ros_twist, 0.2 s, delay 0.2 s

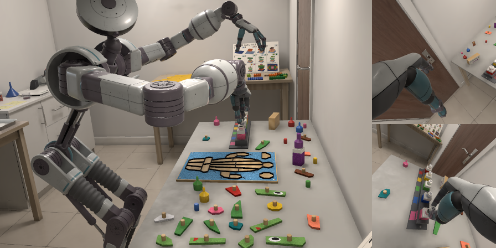R 674 57 123, 0 -1 -100, 33 94 -1, 4, tips 21 40 153, 24 74 155, 9 55 79. L 699 636 355, 0 0 -100, -96 30 0, 119, tips 22 14 152, 30 -130 154, 6 -130 154. Base. Camera 766 -1417 557, -21 93 -29, 98 20 -8

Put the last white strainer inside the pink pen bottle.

right_twist: {linear: {x: -0.001, y: -0.001, z: -0.013}, angular: {x: 0.00, y: 0.00, z: 0.00}}
right_gripper: {position: 0.000}
right_thumb: {thumb_x: 0.000, thumb_y: 0.000, thumb_z: 0.000}
right_index: {index_x: 0.000, index_y: 0.000, index_z: 0.000}
right_middle: {middle_x: 0.000, middle_y: 0.000, middle_z: 0.000}
left_twist: {linear: {x: 0.000, y: 0.000, z: 0.000}, angular: {x: 0.00, y: 0.00, z: 0.00}}
left_gripper: {position: 0.119}
left_thumb: {thumb_x: 0.000, thumb_y: 0.000, thumb_z: 0.000}
left_index: {index_x: 0.000, index_y: 0.000, index_z: 0.000}
left_middle: {middle_x: 0.000, middle_y: 0.000, middle_z: 0.000}
cmd_vel: {linear: {x: 0.000, y: 0.000}, angular: {z: 0.00}}
